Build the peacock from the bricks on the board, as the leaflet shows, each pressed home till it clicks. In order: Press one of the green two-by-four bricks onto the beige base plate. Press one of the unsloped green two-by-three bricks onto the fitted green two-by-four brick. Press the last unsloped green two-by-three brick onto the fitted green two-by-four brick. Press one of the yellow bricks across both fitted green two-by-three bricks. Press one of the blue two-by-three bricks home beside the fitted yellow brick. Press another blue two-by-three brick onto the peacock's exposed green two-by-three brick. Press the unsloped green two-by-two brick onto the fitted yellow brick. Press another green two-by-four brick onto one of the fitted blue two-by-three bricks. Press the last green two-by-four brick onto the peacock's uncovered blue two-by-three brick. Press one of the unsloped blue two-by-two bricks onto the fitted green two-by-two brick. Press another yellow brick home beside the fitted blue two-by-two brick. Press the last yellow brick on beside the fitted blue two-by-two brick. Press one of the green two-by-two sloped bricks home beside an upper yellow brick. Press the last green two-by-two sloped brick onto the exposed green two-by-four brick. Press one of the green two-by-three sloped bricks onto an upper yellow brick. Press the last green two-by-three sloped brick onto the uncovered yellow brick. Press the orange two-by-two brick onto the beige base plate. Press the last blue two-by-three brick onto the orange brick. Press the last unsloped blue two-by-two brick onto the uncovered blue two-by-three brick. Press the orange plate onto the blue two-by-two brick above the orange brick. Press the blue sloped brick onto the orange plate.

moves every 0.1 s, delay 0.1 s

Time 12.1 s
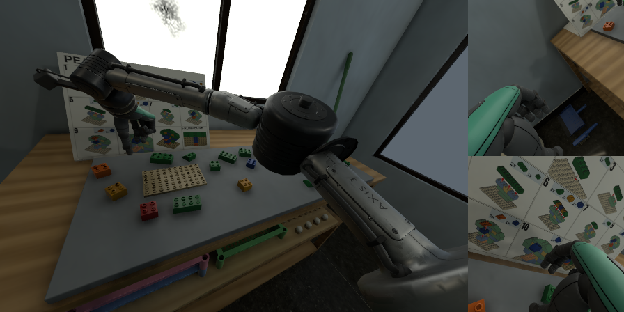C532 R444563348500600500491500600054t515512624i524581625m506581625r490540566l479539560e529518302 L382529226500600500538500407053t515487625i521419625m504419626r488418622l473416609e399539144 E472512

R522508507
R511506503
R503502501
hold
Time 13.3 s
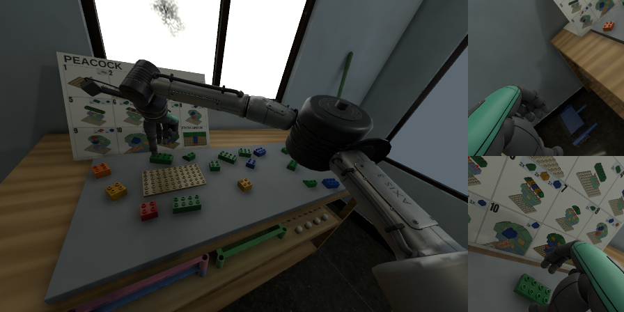C532 R457565352500600500491500600054t515512624i524581625m506581625r490540566l479539560e542517306 L382529226500600500538500407053t515487625i521419625m504419626r488418622l473416609e399539143 E472512

hold
R500500500
hold
R500501500t500503500i500497500m500497500
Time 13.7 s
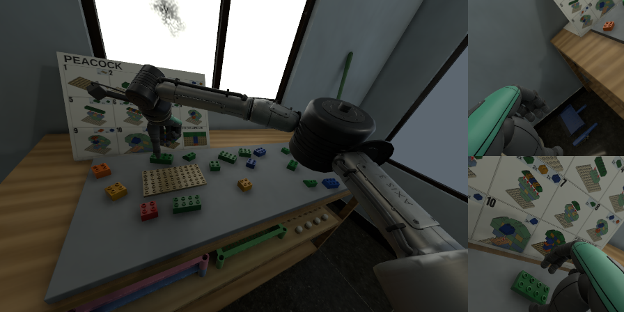C532 R458565352500600500491500600054t515512624i524581625m506581625r490540566l479539560e543518306 L382529226500600500538500407053t515487625i521419625m504419626r488418622l473416609e399539144 E472512

R500506500t500505500i500495500m500495500
R500512500t500505500i500495500
R500516500t500505500i500495500m500495500
R500516500t500504500i500495500m500495500
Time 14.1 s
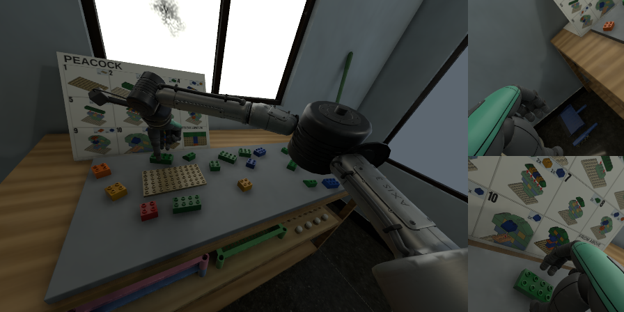C532 R457570352500600500491500600043t515517624i524576625m506576625r490540566l479539560e543520306 L382529226500600500538500407053t515487625i521419625m504419626r488418622l473416609e399539144 E472512

R501511500t500504500i500495500m500495500
Rt500504500i500495500m500495500
R500500499t500504500i500495500m500495500
Rt500504500i500495500m500495500
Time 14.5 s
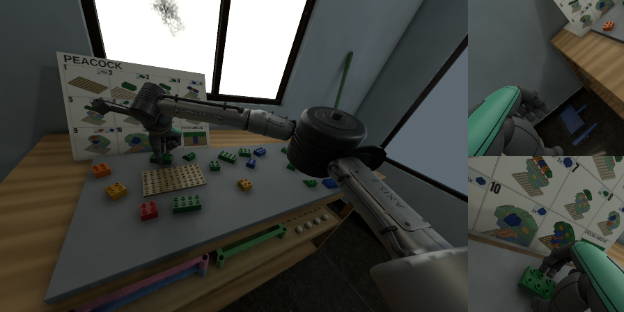C532 R458573352500600500491500600031t515522624i524569625m506569625r490540566l479539560e543521307 L382529226500600500538500407053t515487625i521419625m504419626r488418622l473416609e399539144 E472512

Rt500504500i500495500m500495500
Rt500501500i500495500m500495500
Rt500506499i500497499m500498499l500500499
Rt501518496i499493498m500493497r500500498l500500498
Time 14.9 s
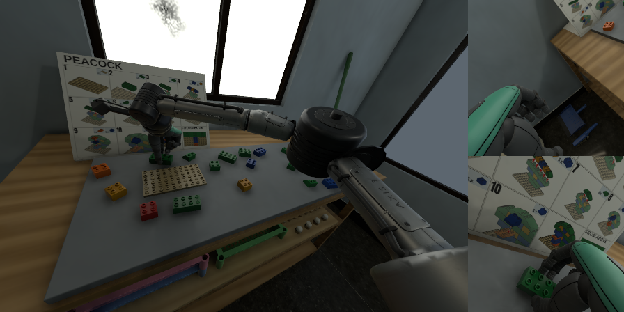C532 R458573352500600500491500600028t515522625i524566626m506566626r490540566l479539560e543521307 L382529226500600500538500407053t515487625i521419625m504419626r488418622l473416609e399539144 E472512

Rt502530491i498488496m500489495r500500497l501500497
Rt503531489i498486495m500487494
R501498500t503531489i498484495m499485494r500500497l501501497
R501493500501499500500m499484494r500500497
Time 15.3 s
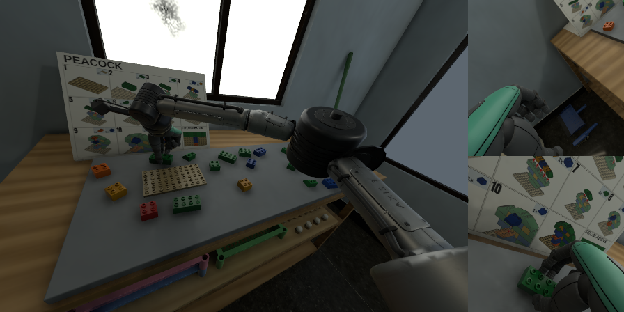C532 R458573352500600500491500600025t515526624i524566625m506566625r491540563l479539557e543521307 L382529226500600500538500407053t515487625i521419625m504419626r488418622l473416609e399539144 E472512

R503488498500498500500l500500498
R508485492500492500500r500500497l500500498e516489500
R515486486500486500500e529489501
R521492482500481500500r499500497l500501498
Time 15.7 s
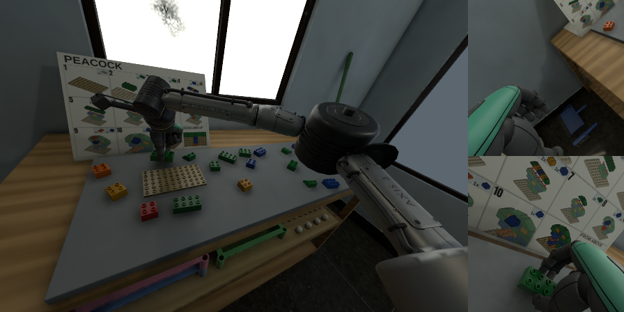C532 R461568349500600501479499598025t515525624i524566625m506566625r491540559l479540554e550518307 L382529226500600500538500407053t515487625i521419625m504419626r488418622l473416609e399539143 E472512

R524500479500478500500
R519503483500482500500
R512502489499488500500r500501499l500501498
R505501494
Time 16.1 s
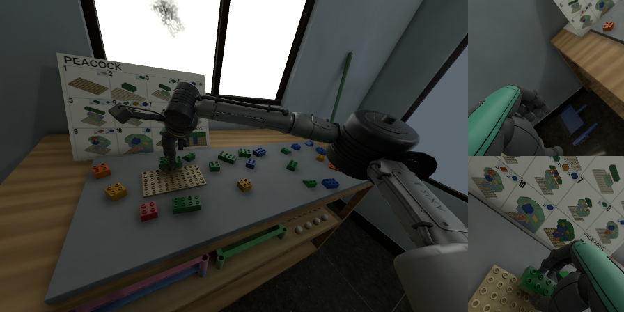C532 R469568341500600501454499589025t515525624i524566625m506566625r490541557l478541552e565519307 L382529226500600500538500407053t515487625i521419625m504419626r488418622l473416609e399539143 E472512

R502500498
Rr500501499
hold
hold
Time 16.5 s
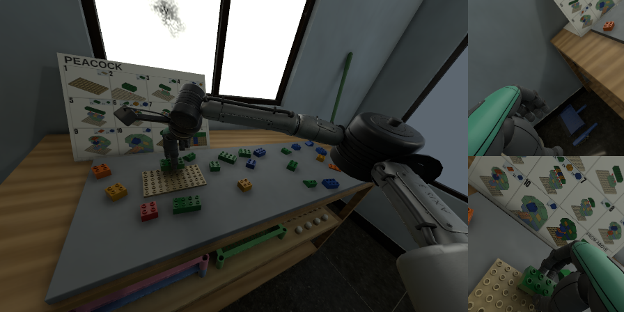C532 R469568341500600500454500589025t515525624i524566625m506566625r490542556l478541551e566520307 L382529226500600500538500407053t515487625i521419625m504419626r488418622l473416609e399539143 E472512

R501503499500499499500t504531489r500502499
R501505498500498499500
R501505498
R501504499
R501503500
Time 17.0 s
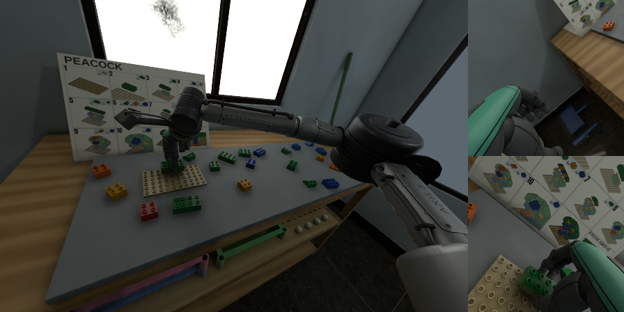C532 R470570341501600500452500588025t516525624i524566625m506566625r490543556l478541551e566520307 L382529226500600500538500407053t515487625i521419625m504419626r488418622l473416609e399539143 E472512

R500502500
R500502500
R500503500
hold
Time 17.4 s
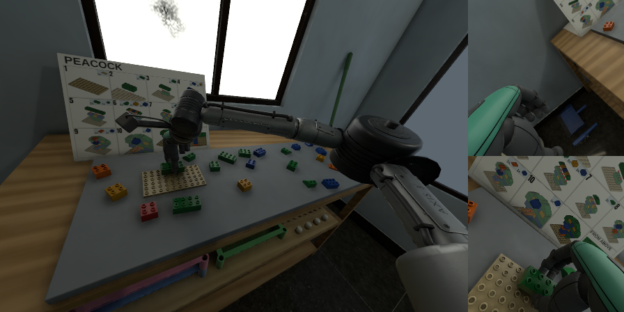C532 R470571341500600500452500588025t516525624i524566625m506566625r490543556l478541551e566521308 L382529226500600500538500407053t515487625i521419625m504419626r488418622l473416609e399539144 E472512

hold
R501505501t503535486i497482494m499483492
R501507501t504536485i497481494m499482492
R501510500499500499500
R502513501
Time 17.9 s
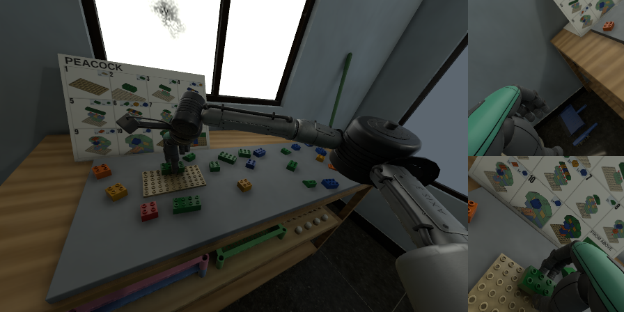C532 R470572341500600500452500588025t516525624i524566625m505565625r490543556l478541551e566521308 L382529226500600500538500407053t515487625i521419625m504419626r488418622l473416609e399539144 E472512

R502516501
R503518501499500498500
R503516501
hold
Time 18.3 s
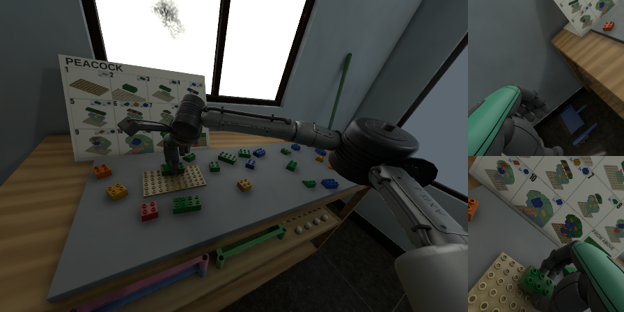C531 R470573342500600501452500588025t516525624i524566625m505565625r490543556l478541551e566522309 L382530226500600500538500407053t515487625i521419625m504419626r488418622l473416609e399539144 E472512

hold
R502510500500500499500t501519495i499490497m500491497
R501504500500500500500t500500501i500499500m500499500
R500502500t500499500i500501500m500501500e501496499
R501499500t500499500i500502500m500501500
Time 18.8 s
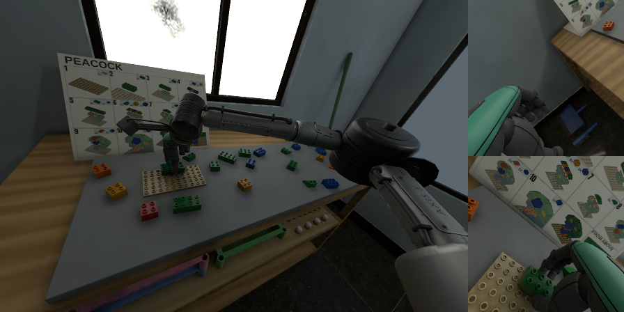C532 R470572341500600501452500588028t516523625i524566626m505566625r490543556l478541551e566521308 L382529226500600500538500407053t515487625i521419625m504419626r488418622l473416609e399539143 E472512

R502493501t500499499i500502500m500502500
R505486504501501500500t500498500i500503500m500502500
R516482512501504500500t500493500i500508500m500509500r500498504l500500502
R529483522500506500500t500489500i500513500m501513500l500499503
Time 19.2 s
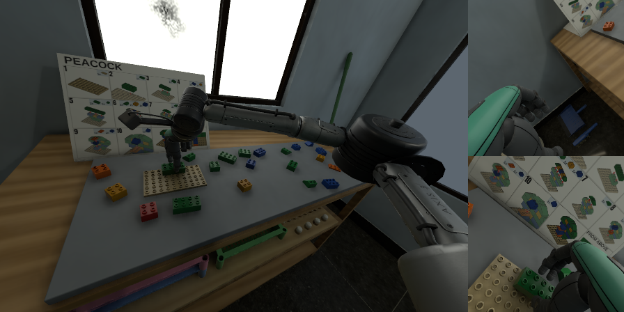C532 R473568343501600501454499589034t516520624i524571626m505570625r490543556l478541551e568520307 L382529226500600500538500407053t515487625i521419625m504419626r488418622l473416609e399539143 E472512

R541489532499509500500t500491500r500498507l501498506
R549496538500511500500t500495500r500500504e528501493
R553500540500511500500r500500504l500500503e528502492
R553500540500511500500m500501500l500500502e526506492
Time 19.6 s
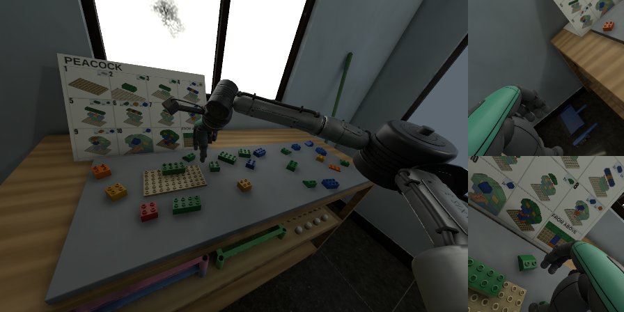C532 R493565359500600501467500595054t515512624i524581626m506581625r490541563l479540557e580520304 L382529226500600500538500407053t515487625i521419625m504419626r488418622l473416609e399539143 E472512

R553500539500511500500t500501500r500500502l500500502e521505493
R552500539500511500500l501499502
R550500538500511500500r500499501l500500501
R546499535500510500500r500499501l500500501
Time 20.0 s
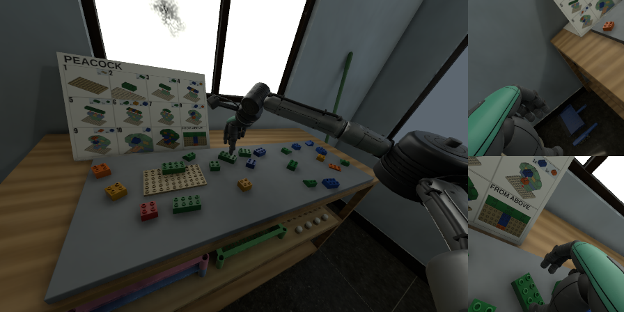C532 R517564378499600500485500599053t515512624i524581626m506581625r490541565l479539559e588523301 L382529226500600500538500407053t515487625i521419625m504419626r488418622l473416609e399539143 E472512

R535500526500508499500
R522500516501505499500r500500501
R510500507
R503500502
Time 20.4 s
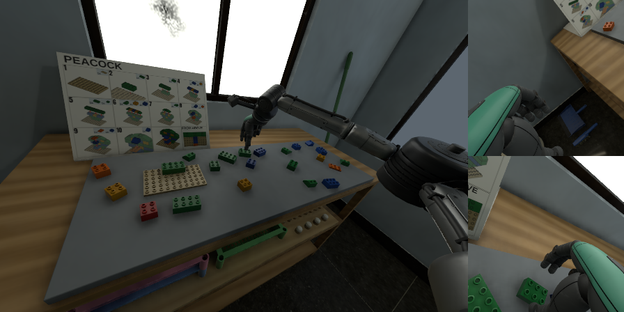C532 R526564384500600500491500600053t515512624i524581626m506581625r490541566l478539560e589524301 L382529226500600500538500407053t515487625i521419625m504419626r488418622l473416609e399539143 E472512

hold
hold
R498507497500501500500e501498499
R498515494
R499517495
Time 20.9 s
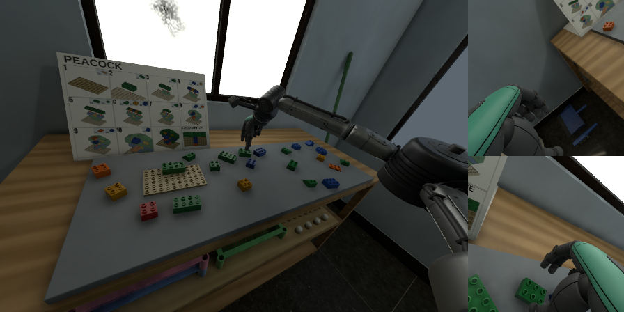C532 R525567383500600501492499600053t515512624i524581626m506581625r490541566l478539560e590524301 L382529226500600500538500407053t515487625i521419625m504419626r488418622l473416609e399539144 E472512

R500515498
R499512500
R500509500
R500505500
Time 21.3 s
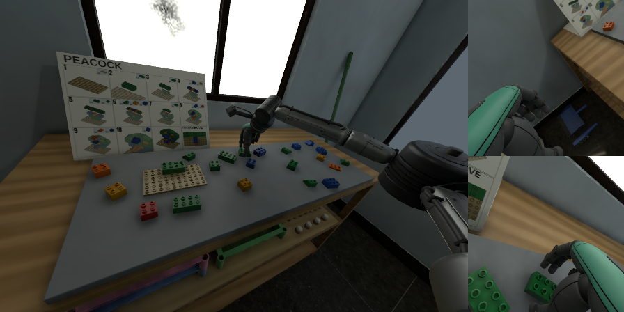C532 R525573382500600500492500600053t515512624i524581626m506581625r490541566l478539560e590526301 L382529226500600500538500407053t515487625i521419625m504419626r488418622l473416609e399539144 E472512

hold
hold
Rt500503500i500497500m500497500
Rt500505500i500495500m500495500
Ri500495500
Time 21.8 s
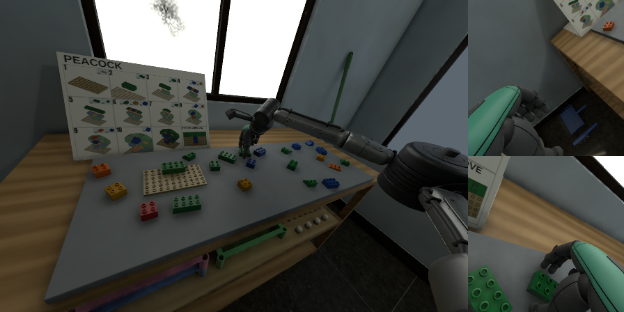C532 R525573382500600500492500600049t516514624i524579626m506579625r490541566l478539560e590526301 L382529226500600500538500407053t515487625i521419625m504419626r488418622l473416609e399539144 E472512

Rt499504500i500495500m500495500
Rt499504500i500495500m500495500
Rt500504500i500494500m500495500
Rt500504500i500494500m500495500
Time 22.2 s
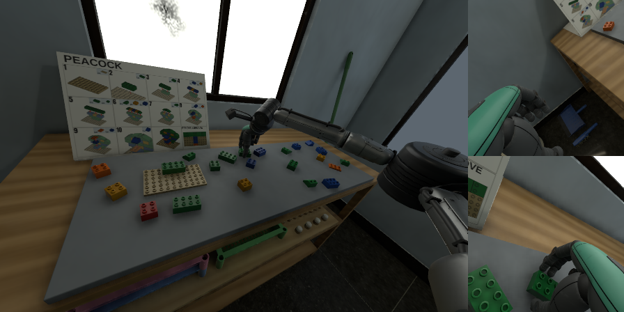C532 R525573382500600500492500600038t515519624i524573626m506573625r490541566l478539560e590526301 L382529226500600500538500407053t515487625i521419625m504419626r488418622l473416609e399539144 E472512

Rt500504500i500494500m500495500
Rt500504500i500494500m500495500
Rt500504500i500494500m500495500
Rt500499500i500494500m500495500
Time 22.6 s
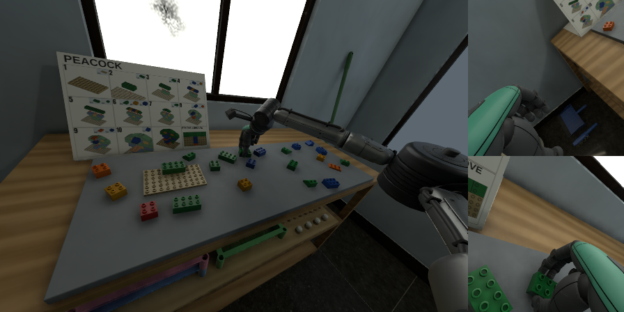C532 R525573382500600500492500600029t515522625i524566626m506567625r490541566l478539560e590526301 L382529226500600500538500407053t515487625i521419625m504419626r488418622l473416609e399539144 E472512

Rt500505499i499497499m500499499
Rt501515497i499494498m500496498r500500498l501500498
Rt502525493i498491496m500493496r500500497
Rt503526492i498489496m500490496l501500497
